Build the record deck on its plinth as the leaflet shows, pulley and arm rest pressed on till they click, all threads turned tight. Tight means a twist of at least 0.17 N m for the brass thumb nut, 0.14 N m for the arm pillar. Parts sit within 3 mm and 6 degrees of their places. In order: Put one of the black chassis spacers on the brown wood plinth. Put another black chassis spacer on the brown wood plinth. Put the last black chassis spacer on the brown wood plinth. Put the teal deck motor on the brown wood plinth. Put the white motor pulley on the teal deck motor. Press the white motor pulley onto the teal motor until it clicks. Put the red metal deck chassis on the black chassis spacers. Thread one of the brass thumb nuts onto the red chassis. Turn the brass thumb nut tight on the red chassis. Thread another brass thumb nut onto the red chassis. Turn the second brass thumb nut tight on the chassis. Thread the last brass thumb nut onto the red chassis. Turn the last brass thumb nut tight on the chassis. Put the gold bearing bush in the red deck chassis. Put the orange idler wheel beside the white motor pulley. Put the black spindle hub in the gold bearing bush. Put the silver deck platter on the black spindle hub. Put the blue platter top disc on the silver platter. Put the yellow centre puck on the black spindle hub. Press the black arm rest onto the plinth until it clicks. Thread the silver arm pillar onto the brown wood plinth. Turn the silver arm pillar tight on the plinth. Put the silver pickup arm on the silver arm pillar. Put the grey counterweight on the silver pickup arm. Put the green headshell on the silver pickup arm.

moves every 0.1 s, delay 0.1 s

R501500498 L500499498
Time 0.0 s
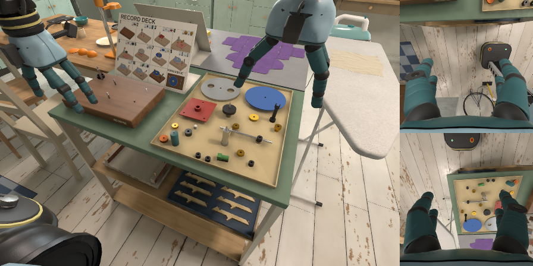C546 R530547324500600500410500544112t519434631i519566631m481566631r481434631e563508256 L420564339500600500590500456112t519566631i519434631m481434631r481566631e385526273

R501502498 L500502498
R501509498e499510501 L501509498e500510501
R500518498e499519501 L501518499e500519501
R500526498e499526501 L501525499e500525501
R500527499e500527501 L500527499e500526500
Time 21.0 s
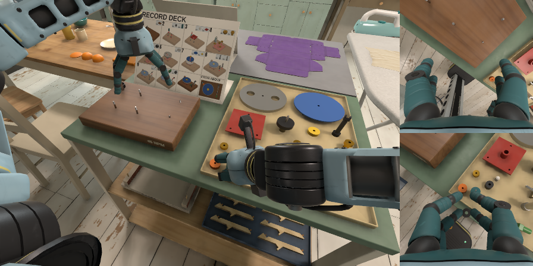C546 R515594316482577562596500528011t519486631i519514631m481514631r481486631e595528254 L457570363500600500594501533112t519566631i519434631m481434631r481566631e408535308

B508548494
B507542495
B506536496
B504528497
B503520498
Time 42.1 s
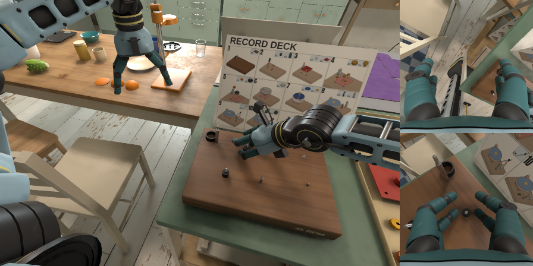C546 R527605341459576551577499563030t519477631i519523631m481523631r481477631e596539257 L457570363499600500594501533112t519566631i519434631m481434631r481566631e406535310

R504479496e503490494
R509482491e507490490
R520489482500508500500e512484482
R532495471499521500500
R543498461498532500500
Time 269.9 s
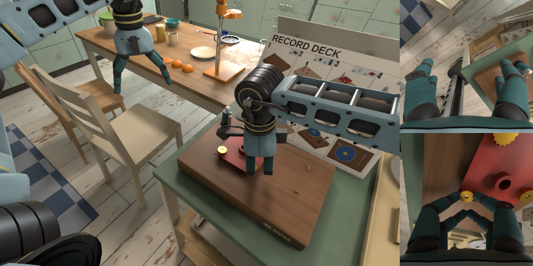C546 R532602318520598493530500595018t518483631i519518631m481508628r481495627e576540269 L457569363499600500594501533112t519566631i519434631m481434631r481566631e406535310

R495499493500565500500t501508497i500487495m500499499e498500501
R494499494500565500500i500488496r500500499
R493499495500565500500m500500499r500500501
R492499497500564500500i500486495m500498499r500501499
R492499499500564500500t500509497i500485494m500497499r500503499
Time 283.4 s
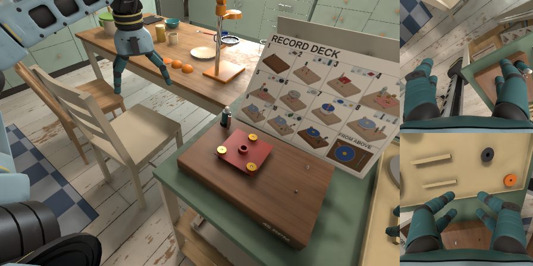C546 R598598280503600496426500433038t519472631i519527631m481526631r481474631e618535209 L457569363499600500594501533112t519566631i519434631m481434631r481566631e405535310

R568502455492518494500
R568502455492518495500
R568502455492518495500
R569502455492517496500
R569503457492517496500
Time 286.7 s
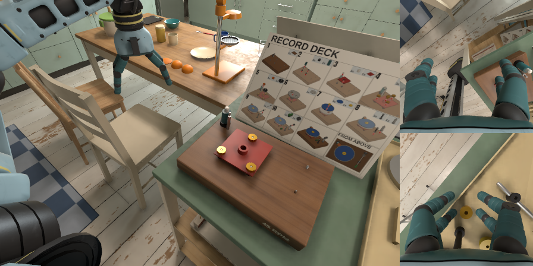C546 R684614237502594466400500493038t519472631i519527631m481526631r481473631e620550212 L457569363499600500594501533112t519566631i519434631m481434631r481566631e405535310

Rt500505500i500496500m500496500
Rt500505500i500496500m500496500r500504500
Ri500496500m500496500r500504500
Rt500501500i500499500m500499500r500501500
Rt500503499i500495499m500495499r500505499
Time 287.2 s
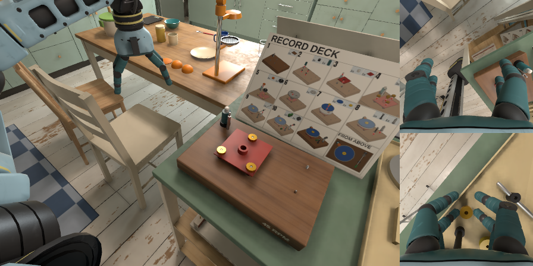C546 R684614237502594466400500493025t519480631i519521631m481521631r481480631e620550212 L457569363499600500594501533112t519566631i519434631m481434631r481566631e405535310

Rt500506498i500491497m500491497r500510497
Rt500508497i500488496m500488496r500513495
Ri500491497r500512496
Rt500496502i500505503m500500501r500499501
hold
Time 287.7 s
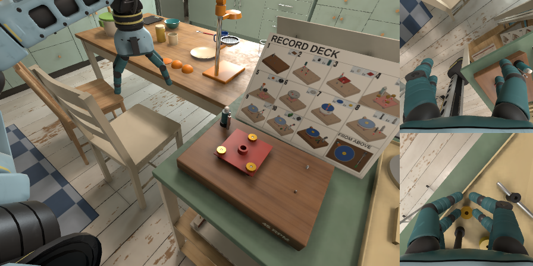C546 R684614237502594466400500493009t519487628i519512628m481518630r481482630e620550212 L457569363499600500594501533112t519566631i519434631m481434631r481566631e405535310

Rm500500501r500499501
hold
hold
Rt500502500i500496499m500496499r500505499
Rt500505498i500491497m500491497r500510497
R499494499t500508497i500486495m500486495r500514495
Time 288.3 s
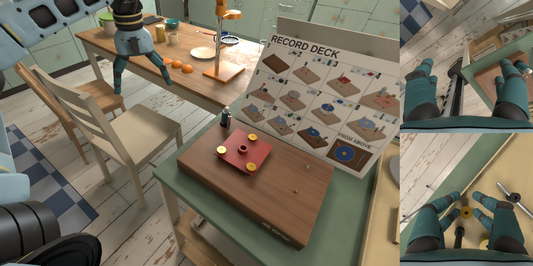C546 R684614237502594466400500493019t519482631i519518631m481519631r481481631e620550212 L457569363499600500594501533112t519566631i519434631m481434631r481566631e405535310

R499483499t500499501i500502501m500498500r500502500
R498474499m500498500
R498469499
R498474499m500497500r500503499
R499484500m500496500
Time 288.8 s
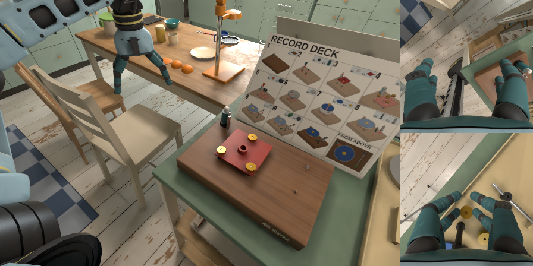C546 R683608237502594466400500493014t519484631i519514631m481519631r481481632e620547211 L457569363499600500594501533112t519566631i519434631m481434631r481566631e405535310

R499494500m500496499r500504499
Rm500495499r500504499
hold
Rr500505499
R492496502500497500500m500495498r500505498
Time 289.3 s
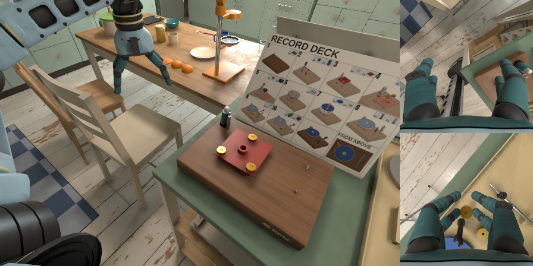C546 R684602237502594466400500493017t519483631i519516631m481518632r481481632e620546211 L457569363499600500594501533112t519566631i519434631m481434631r481566631e405535310

R482490508500492500500m500494498r500506498
R465486517500481500500
R447486526500467500500m500494498r500506498
R433488533500456501500
R427491537500451501500r500507498
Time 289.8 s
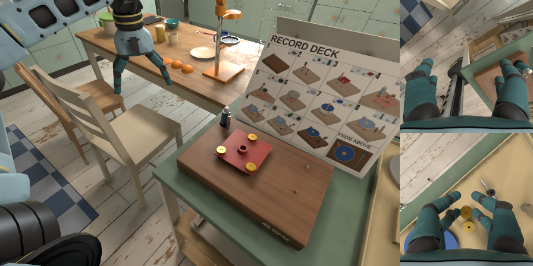C546 R673599242510594467404500472017t519483631i519517631m481518632r481481632e619545200 L457569363499600500594501533112t519566631i519434631m481434631r481566631e405535310

R426493539500448501500
R426495540500446502500m500493498
R427495541500444502500m500493497r500508498e499494500
R428496542500442502500r500508497e500490507
R429496543500441502500e501488513
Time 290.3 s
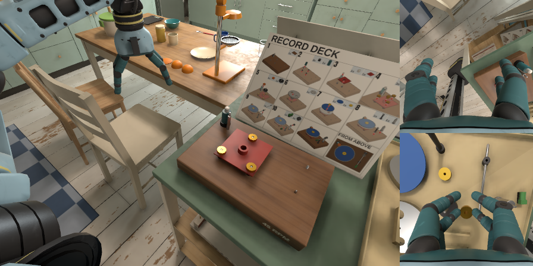C546 R641596260532593484455500410017t519483631i519517631m481518632r481482632e619547192 L457569363499600500594501533112t519566631i519434631m481434631r481566631e405535311

R430497543500439502500m500492497r500509497
R430497543500437502500
R431498544500436502500
R431499544500437502500
R432499544501437502500m500491497r500509497e498485532
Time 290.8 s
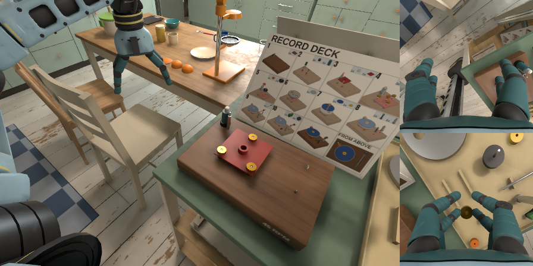C546 R612594279533594512539499408018t519483631i519517631m481518631r481482631e619541201 L457569363499600500594501533112t519566631i519434631m481434631r481566631e406535311

R432499544501438502500e495484538
R432498545501439502500
R431497545501441502500m500490497r500510497
R431496546501444502500
R431495546502447502500e480495558
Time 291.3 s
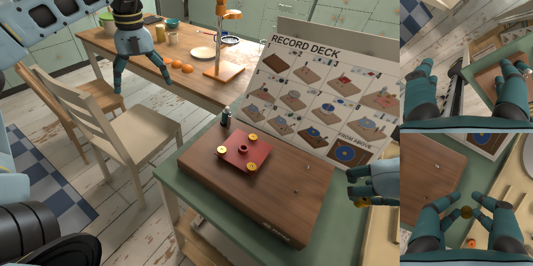C546 R578594301505594532599499488018t519483631i519517631m481518631r481482631e616534219 L457569363499600500594501533112t519566631i519434631m481434631r481566631e406535310

R431494545502451502500
R431492545502454502500
R431490545501457501500m500489498r500511497
R433490544501463501500m500489498
R436491542501472502500m500489497
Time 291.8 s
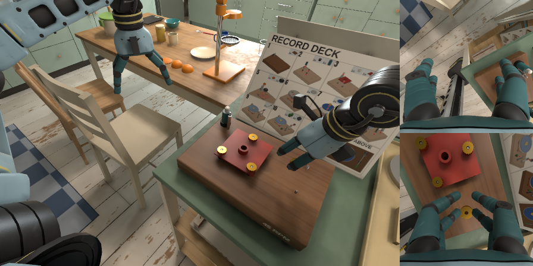C546 R546591322481595526580500560018t519483631i519517631m481518631r481482631e604534247 L457569363499600500594501533112t519566631i519434631m481434631r481566631e406535310

R444495536502482502500r500511496e452506542
R456500527502491501500
R472503516m500489496r500512496
R486502507
Rm500488495
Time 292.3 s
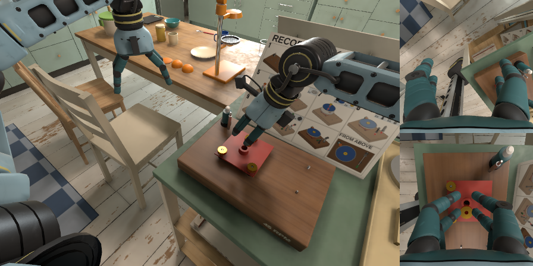C546 R523590336473594519560500580018t519483631i519517631m481518632r481482632e585536264 L457569363499600500594501533112t519566631i519434631m481434631r481566631e406535310

R500499499501500501500
hold
Rm500488495r500513495
hold
R501503499
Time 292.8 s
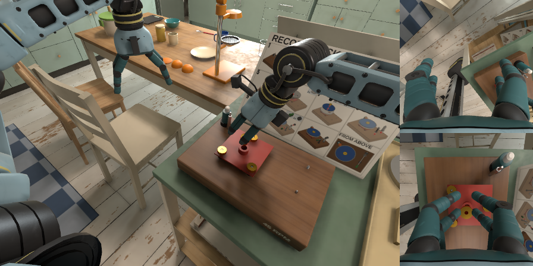C546 R522590337473594520560500580018t519483631i519517631m481518631r481482631e584536264 L457569363499600500594501533112t519566631i519434631m481434631r481566631e406535310

R502510500
R502514500499500501500m500487495
R501514499r500513495
R501510499500500500500
hold
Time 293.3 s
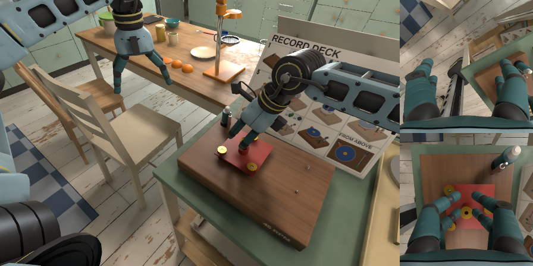C546 R522595337472594519560502580018t519483631i519517631m481518631r481482631e584539265 L457569363499600500594501533112t519566631i519434631m481434631r481566631e406535310

Rr500514495
Rm500487496
R500502499
hold
hold
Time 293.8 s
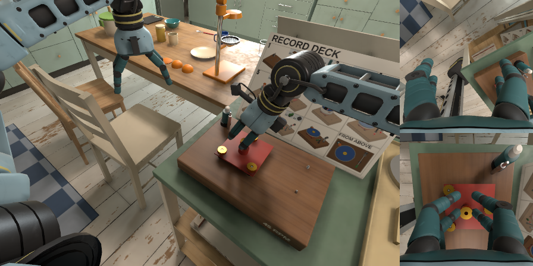C546 R522595337472594520560501580018t519483631i519517631m481517631r481482631e584539265 L457569363499600500594501533112t519566631i519434631m481434631r481566631e406535310

R500497499r500515495
R500491499
R499486498
R499484497r500515495
R499488497m500485495r500515494
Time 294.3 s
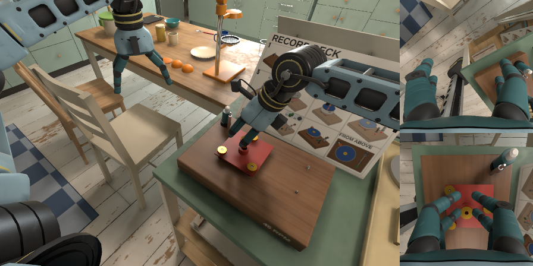C546 R522592337472594520560501580018t519483631i519517631m481518631r481483631e584538265 L457569363499600500594501533112t519566631i519434631m481434631r481566631e406535310

hold
hold
R501499499
Rm500484495
hold
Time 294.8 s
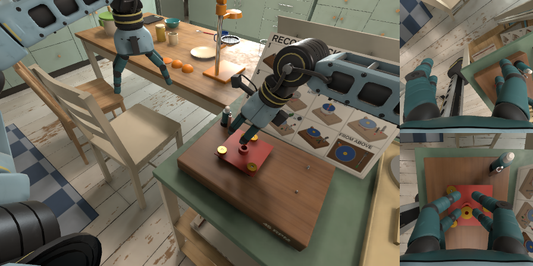C546 R522590337472594520560501580018t519483631i519517631m481518631r481483631e583537265 L457569363499600500594501533112t519566631i519434631m481434631r481566631e406535310

hold
R501499498r500515494
R501499497m500483494
hold
R501499498
Rm500483493
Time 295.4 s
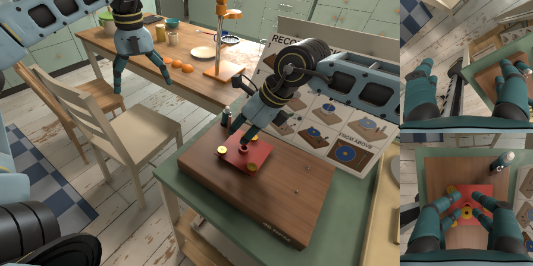C546 R522590337472594520560501580018t519483631i519517631m481518632r481483631e584537264 L457569363499600500594501533112t519566631i519434631m481434631r481566631e406535310

hold
hold
R501507498501500499500m500483493
R501513498501500498500m500483493r500516494
R501516498
